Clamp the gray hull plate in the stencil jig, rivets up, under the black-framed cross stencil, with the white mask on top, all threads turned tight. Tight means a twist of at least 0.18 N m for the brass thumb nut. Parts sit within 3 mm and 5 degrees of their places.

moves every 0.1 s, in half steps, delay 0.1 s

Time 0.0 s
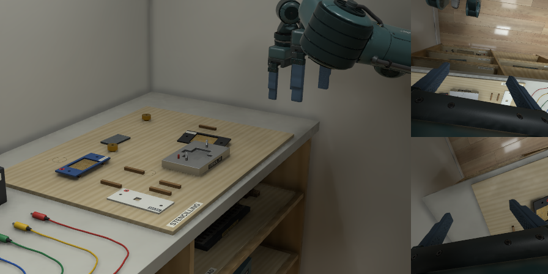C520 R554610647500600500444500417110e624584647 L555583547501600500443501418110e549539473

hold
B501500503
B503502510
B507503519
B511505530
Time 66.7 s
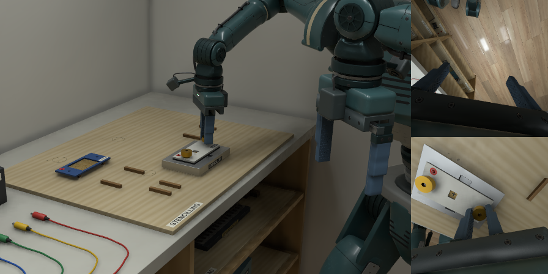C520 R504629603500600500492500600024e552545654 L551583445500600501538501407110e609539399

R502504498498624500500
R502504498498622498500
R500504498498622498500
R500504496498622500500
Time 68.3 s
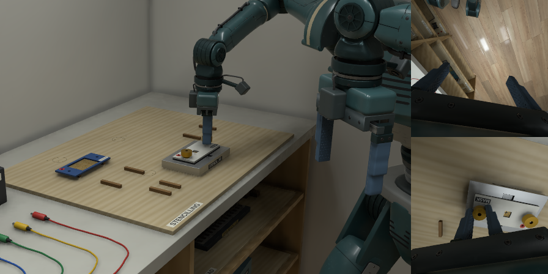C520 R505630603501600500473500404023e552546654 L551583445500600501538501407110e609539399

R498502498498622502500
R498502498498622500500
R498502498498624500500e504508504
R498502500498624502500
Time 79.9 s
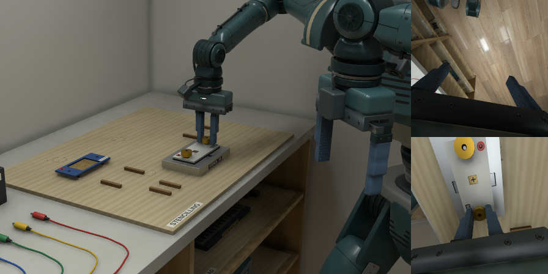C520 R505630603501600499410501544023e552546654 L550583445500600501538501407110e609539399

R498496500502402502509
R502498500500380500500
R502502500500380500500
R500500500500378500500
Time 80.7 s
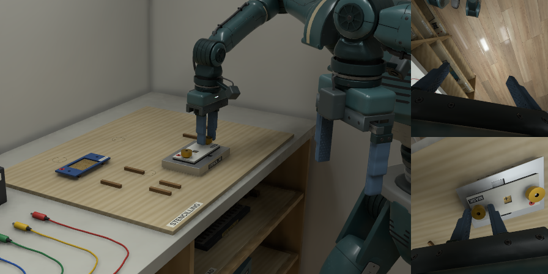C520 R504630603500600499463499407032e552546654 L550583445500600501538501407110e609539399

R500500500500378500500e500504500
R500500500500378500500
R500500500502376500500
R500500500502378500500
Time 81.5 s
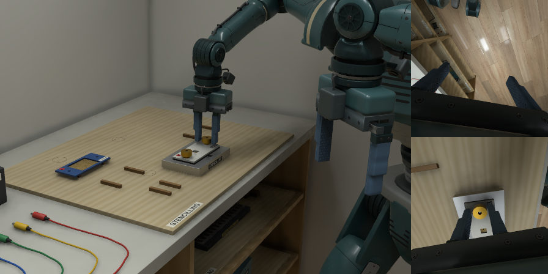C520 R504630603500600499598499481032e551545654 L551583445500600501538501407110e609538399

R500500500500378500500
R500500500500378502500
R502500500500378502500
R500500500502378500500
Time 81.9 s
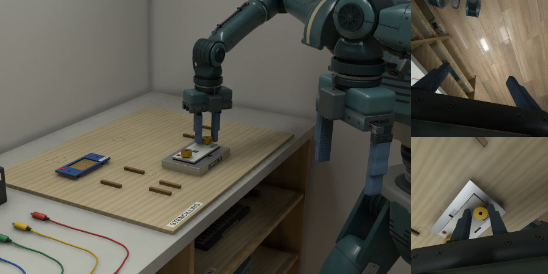C520 R504630603500600499577501564032e552545654 L550583445500600501538501407110e609538399

R500500500502378500500
R500500500500378500500
R500500500500378500500
R500500500500378500500e504504502
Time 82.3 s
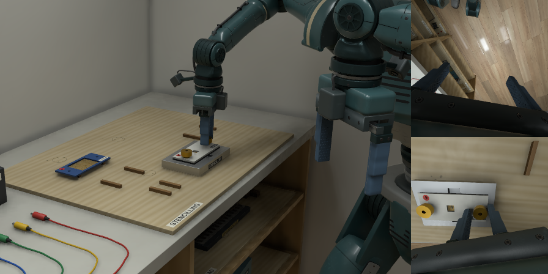C520 R504630603500600499501501600032e551545654 L551583445500600501538501407110e609538399

R500500500500394500484
R500500500500476500500
R500500500500564500500
R500500498500612500500
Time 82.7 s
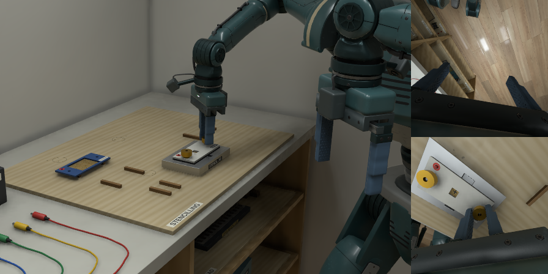C520 R504630603500600500479500598024e551545654 L550583445500600501538501407110e609539399

R500500498500622500500
R500500498498624500500
R500500498498622500490
R500500496498622500500
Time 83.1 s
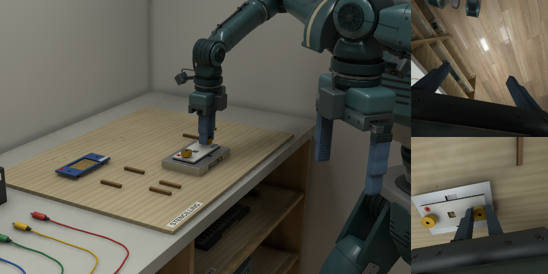C520 R504630603500600500561500579023e552545654 L550583445500600501538501407110e609539399

R500500496498624500500
R500500496498624500500
R500500496498622502500e504508502
R498500494498622502500
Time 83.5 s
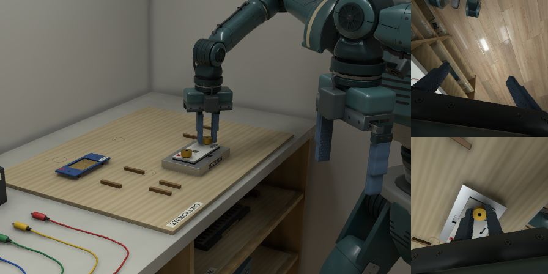C520 R505630603501600500600499503023e552545654 L550583445500600501538501407110e609539399

R498500494498622502500
R496500494498622502500
R496500496498622502500
R496500496498624502500
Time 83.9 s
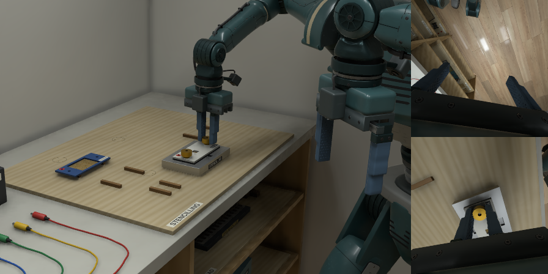C520 R505630603501600500566499425023e552546654 L551583445500600501538501407110e609539399

R496498496500624502500
R494498496500622502500
R494498496500622502500
R494498498500622502500
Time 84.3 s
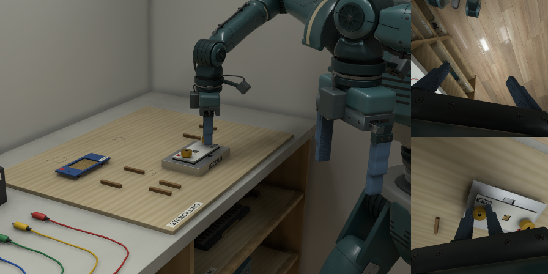C520 R505630603501600500484500401023e552546654 L551583445500600501538501407110e609539399

R494498498500622502500
R494498498500624502500
R494498500500624502500
R496498500500622502500e500506500
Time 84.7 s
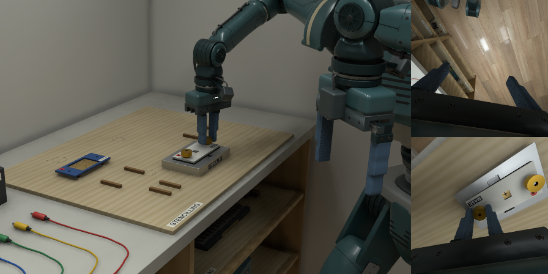C520 R505630603501600499414500449023e552546654 L551583445500600501538501407110e609539399

R496498500500624502500
R496498500500622502500
R498498500500614500500
R498498500500574500500
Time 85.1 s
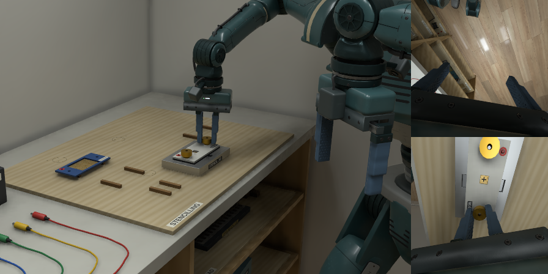C520 R505630603501600499405501532023e552546654 L550583445500600501538501407110e609538399

hold
hold
hold
R498498500500450500510
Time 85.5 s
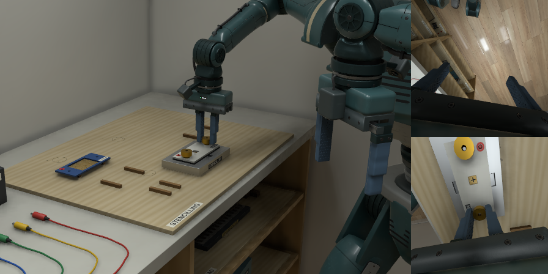C520 R505630603500600499410501544023e552546654 L550583445500600501538501407110e609538399

R498498500500400502509
R502500500502378500500
R502500502502376500500
R500500500500376500500e504504502
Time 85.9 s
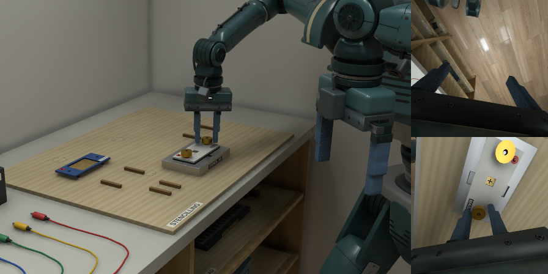C520 R504630603500600500405500468032e551546654 L550583445500600501538501407110e609538399

R500500500500376500500
R502500500500376500500
R502500500502376500500
R500500500502376500500
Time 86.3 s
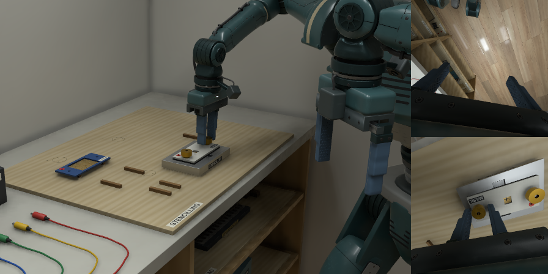C520 R504630603500600499465499406032e552546654 L550583445500600501538501407110e609539399

R500500500500374500500
R500500500500376500500
R500500500500376500500
R500500500502376500500
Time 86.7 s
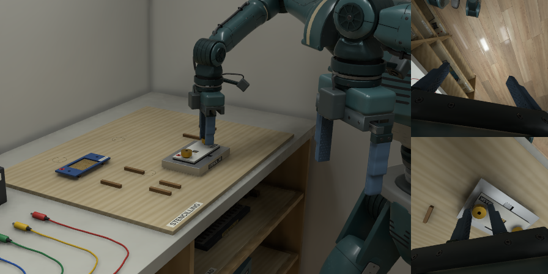C520 R504630603500600499552499414032e552545654 L550583445500600501538501407110e609539399

R500500500502374500500
R500502500500376500500e502506502
R500502500500376500500
R500500500500376500500
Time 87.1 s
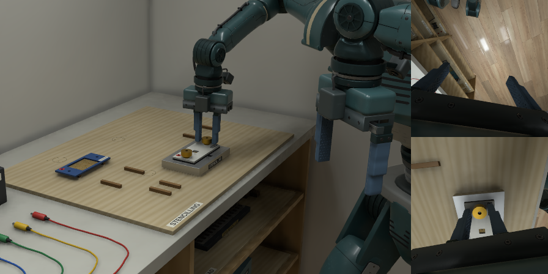C520 R504630603500600499599500487032e552546654 L550583445500600501538501407110e609539399

R500500500502376500500
R500500500500376500500
R500500500500374500500
R500498500500376502500
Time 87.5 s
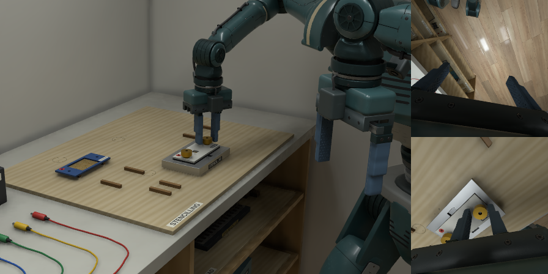C520 R504630603501600499572500569032e551545654 L550583445500600501538501407110e609539399

R500500500500392502484
R500500500500474500500
R500500500500566500500
R498500498500616500500
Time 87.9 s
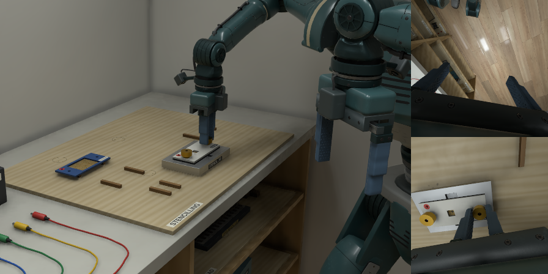C520 R505630603500600500555500584024e552545654 L550583445500600501538501407110e609539399

R498500498500626500500
R498500498498624500500e500508500
R498500496498626500490
R498500496498626500500
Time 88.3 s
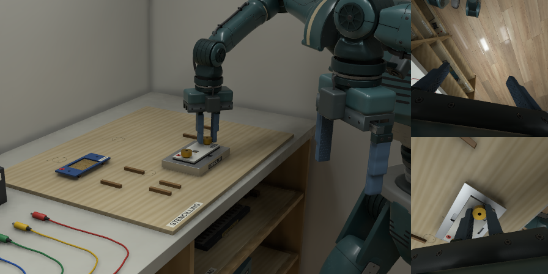C520 R505630603500600500600500510023e552546654 L551583445500600501538501407110e609539399

R498498496498626500500
R498498496498626502500
R498498496498626502500
R496498496498626502500
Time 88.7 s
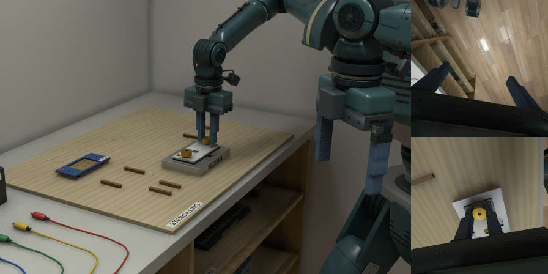C520 R505630603501600500570499428023e552545654 L550583445500600501538501407110e609539399

R496498496498626502500
R496498498498626502500
R496498498500626502500e502508502
R496498498500624502500
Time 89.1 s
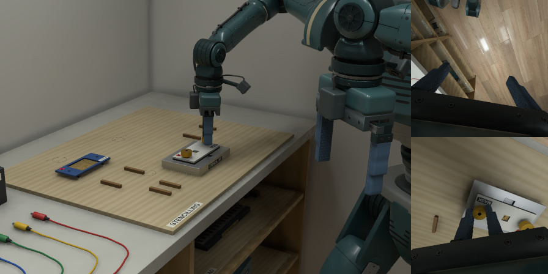C520 R505630603501600500488500401023e552546654 L551583445500600501538501407110e609539399

R496498498500626502500
R496498498500626502500
R496498498500618502500
R496498498500576502500
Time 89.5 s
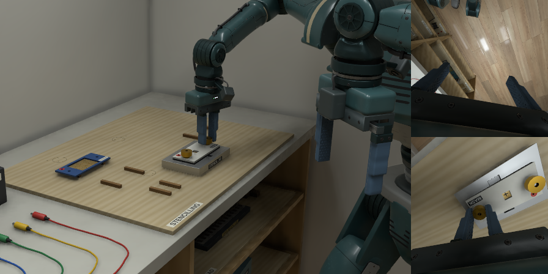C520 R505630603501600500416500446023e552546654 L551583445500600501538501407110e609539399

R496498500500530502500
hold
hold
R498498498500518500500
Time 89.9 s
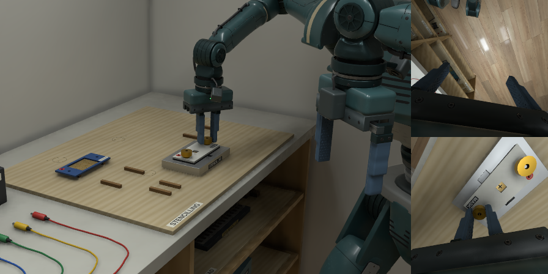C520 R505630603500600500410500456023e552546654 L551583445500600501538501407110e609539399

R498498498500532500500
R498498498500526502500
hold
hold
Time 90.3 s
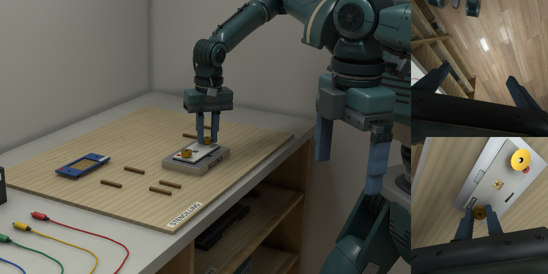C520 R505630603500600500405500469023e552546654 L550583445500600501538501407110e609539399

R496498500498504500513
hold
hold
hold
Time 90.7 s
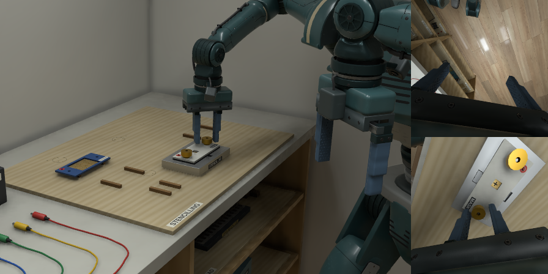C520 R504630603500600499405500470036e552546654 L550583445500600501538501407110e609539399

R502496500500498500500
R502480500500482500500
R500456500500462500500
R500426500500446502500
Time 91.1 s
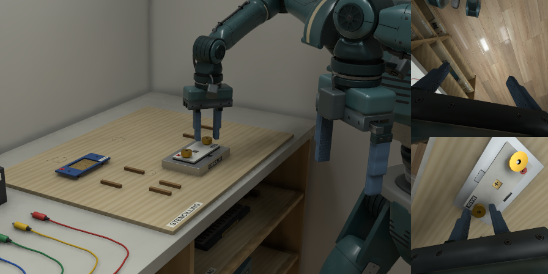C520 R504627603500600499408500462036e552546654 L550583445500600501538501407110e609539399

R500404500500440500514
R500398500502444500500e522494504
R500406498500454500500e516502504
R502426498500468500500e508504502
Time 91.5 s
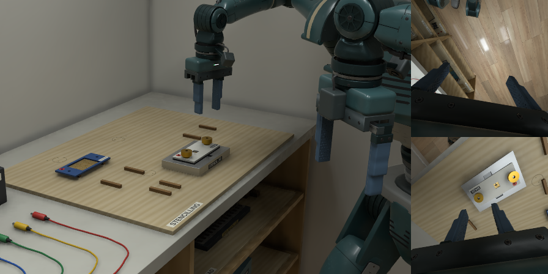C520 R504605603500600499432499426050e558542655 L551583445501600501538501407110e609539399

R500448500500480498500
R500474500500490498500
R500492500500496500500
hold
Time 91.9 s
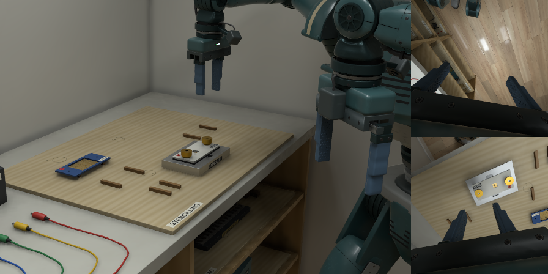C520 R505598603500600499440499420050e559543655 L550583445500600501538501407110e609539399

hold
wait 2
R498502500
R498504500
hold
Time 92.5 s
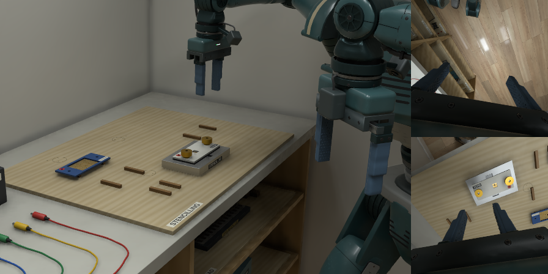C520 R504599603500600499440499420050e558543655 L550583445500600501538501407110e609539399

hold
hold
hold
hold
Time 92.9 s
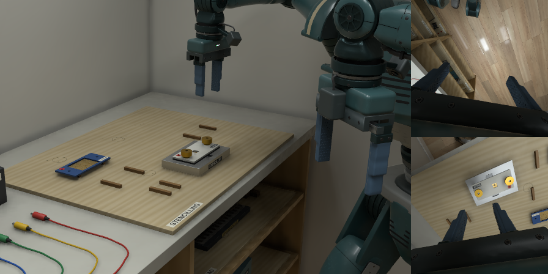C520 R504599603500600499440499420050e558543655 L550583445500600501538501407110e609539399

hold
hold
hold
hold
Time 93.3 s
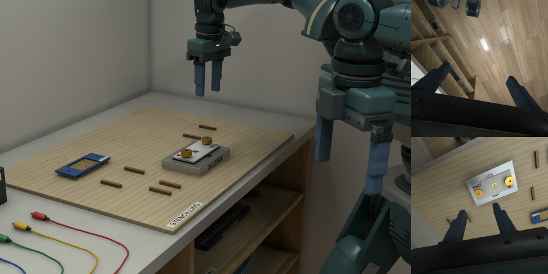C520 R504599603500600499440499420050e558543655 L550583445500600501538501407110e609539399

done
